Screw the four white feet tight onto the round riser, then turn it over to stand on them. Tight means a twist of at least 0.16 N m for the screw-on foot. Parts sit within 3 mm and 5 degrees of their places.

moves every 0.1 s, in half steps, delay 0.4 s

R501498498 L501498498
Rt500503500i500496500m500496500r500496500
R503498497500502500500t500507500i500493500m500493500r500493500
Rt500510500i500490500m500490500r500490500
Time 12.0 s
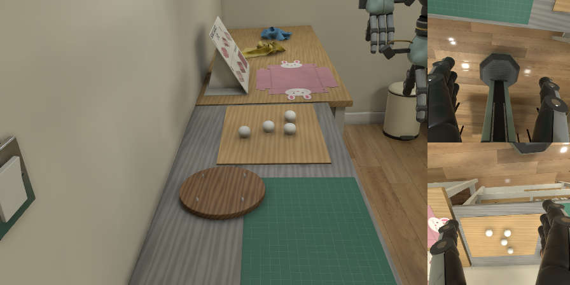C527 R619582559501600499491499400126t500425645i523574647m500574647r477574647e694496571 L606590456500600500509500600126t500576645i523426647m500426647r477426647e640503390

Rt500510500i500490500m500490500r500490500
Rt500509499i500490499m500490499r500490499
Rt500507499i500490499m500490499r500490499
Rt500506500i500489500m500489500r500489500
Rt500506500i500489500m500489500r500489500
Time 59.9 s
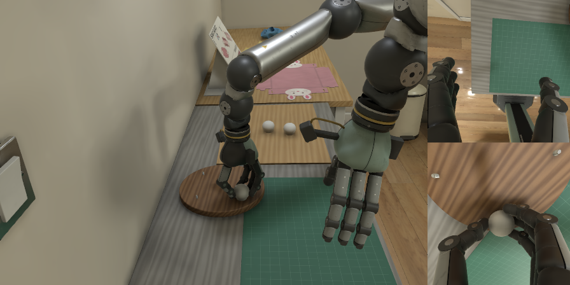C527 R506645461500600501589500545035t500477644i523515644m500529647r477520645e571548491 L540600380475597503511499599126t500576645i523426647m500426647r477426647e592507317

R506500506500620500500t500509497r500497499
R506500506500620500500
R507500504500620500500t500510497
R507500504501616502500
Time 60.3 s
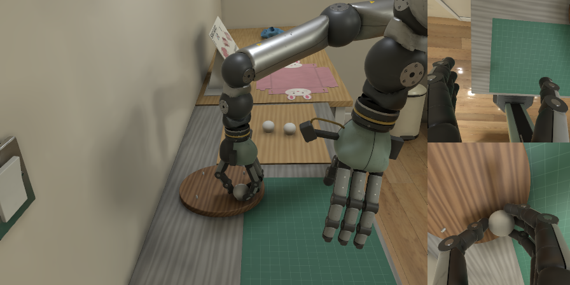C527 R507645462500600500592500460035t500477644i523517644m500530647r477520646e571553492 L540600380475597503511499599126t500576645i523426647m500426647r477426647e592507317

R509500503501618502500
R509500501498616501500e501506502
R508500500498618501500e499498498
R508500498498620501500e499498496
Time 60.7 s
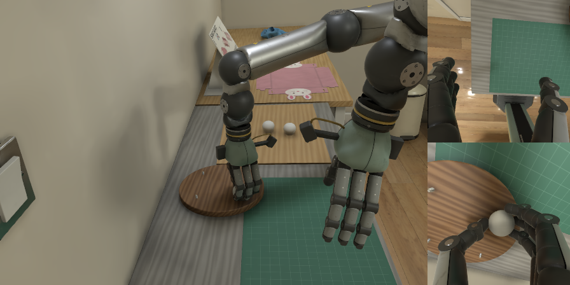C527 R507645463500600500526500404035t500477644i523517644m500530647r477520646e571557493 L540600380475597503511499599126t500576645i523426647m500426647r477426647e592507317

R506500498498618501500e498500492
R506500498498618501500
R506498498500620500500e500502485
R504498499499618498500m500484497r500496499
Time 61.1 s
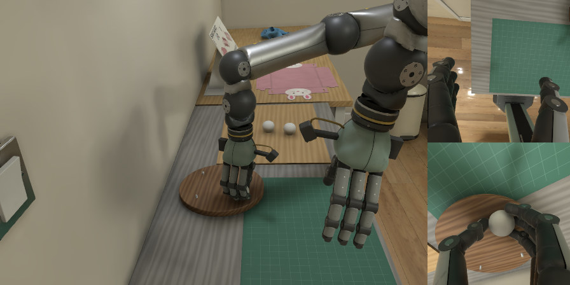C527 R508645462500600500442500419035t500477644i523517644m500530647r477520646e571558495 L540600380475597503511499599126t500576645i523426647m500426647r477426647e592506317

R501498498498610501500e499498484
R504500499498568501500
R504500501498522501500
R504498501500504500500t500508498i500501501m500486497r500497500
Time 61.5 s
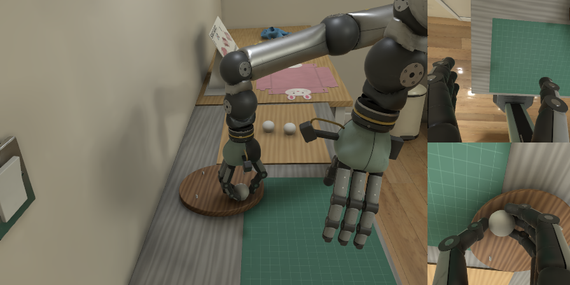C527 R509645461500600501400500495035t500477644i523517644m500530647r477520646e572558495 L540600380475597503511499599126t500576645i523426647m500426647r477426647e592507317

Rt500509498i500500501m500485497
Rr500496499
R506500500500498500500t500508498r500497499
R516498497500490500500m500488498
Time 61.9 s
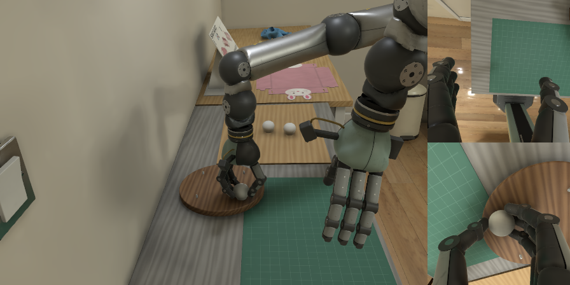C527 R508645461500600500411500546035t500477644i523517644m500530647r477520646e572558494 L540600380475597503511499599126t500576645i523426647m500426647r477426647e592506317

R531496491500480500500t500507498i500501500r500498499e503496530
R550494485500476500500t500506498e504494547
R567494480500476500500t500502500i500503501m500489498r500499500e506492553
R580494473500478500500m500488497r500499500e504482547
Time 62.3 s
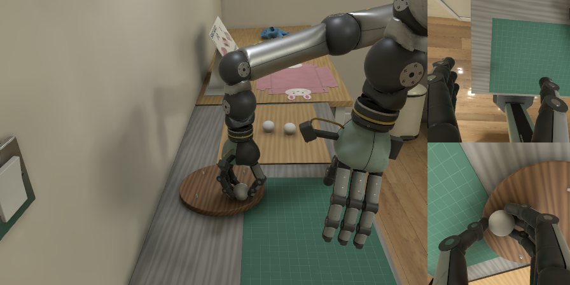C527 R508645461500600500411500545035t500477644i523518645m500530647r477520646e571558493 L540600380475597503511499599126t500576645i523426647m500426647r477426647e592506317

R585494472500478500500t500504499e503474539
R587496469500476500500t500504499e502464527
R589498471500476500500e498454515
R590498472499478498500t500506498i500500499e500450506
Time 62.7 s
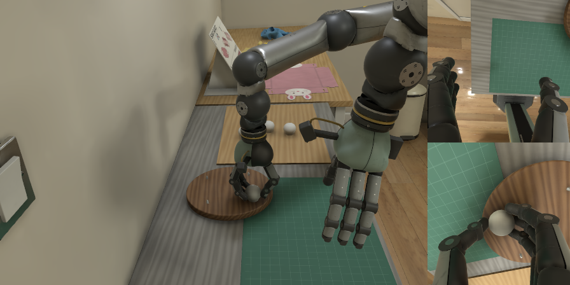C527 R518645458500600500405499531036t500476645i523519645m500530647r477521646e572557503 L540600380475597503511499599126t500576645i523426647m500426647r477426647e592507317

R591498470499478498500e500468500
R589498471500476500500t500504499i500501500m500491498r500501500e499490498
R585500472500476500500m500490498e498502494
R572498476499476498500t500505499i500500501r500499500
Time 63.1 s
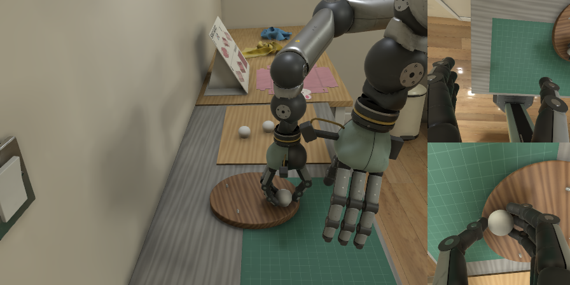C527 R536645451499600501401499514036t500475645i523520646m500529647r477520646e572550510 L540600380475597503511499599126t500576645i523426647m500426647r477426647e592507317

R557500481499476498500t500506498i500499500m500488497r500498499
R542502487500476500500t500505498m500489497
R531502491500478500500t500506498m500488497
R518502497499488498500
